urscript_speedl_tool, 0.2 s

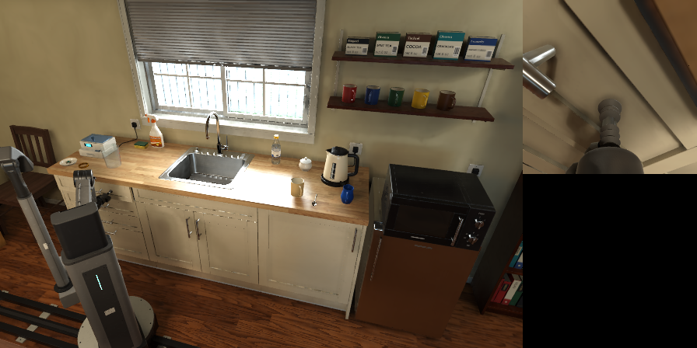R -1054 1253 1907, 27 0 96, 42 -90 -12, 0. Base. Camera 1288, 0 51 86, 100 1 0

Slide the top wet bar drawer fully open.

speedl(in_tool([0.001, 0.001, -0.165, 0.00, 0.00, 0.00]), a=5)
rq_move(255)
set_base([0.000, 0.000, 0.00])
